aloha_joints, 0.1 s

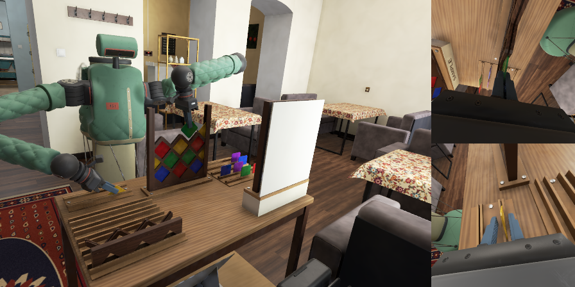R joints 79 56 -93 108 -55 50 114, 707 -140 31, -12 76 -64, 99 15 0, 24. L joints 123 40 -113 110 -71 93 163, 703 181 278, -3 21 -98, -99 -16 0, 2. Torso joints 523. Base. Camera 1700 -283 554, -81 50 -31, 50 86 8
[2.143, 0.702, -1.974, 1.925, -1.244, 1.618, 2.839, 0.02, 1.384, 0.972, -1.631, 1.885, -0.954, 0.873, 1.986, 0.22, 0.523, 0.000, 0.000, 0.000]

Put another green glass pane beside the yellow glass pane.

[2.135, 0.701, -1.976, 1.929, -1.251, 1.613, 2.835, 0.00, 1.382, 0.972, -1.632, 1.886, -0.958, 0.870, 1.986, 0.22, 0.523, 0.000, 0.000, 0.000]
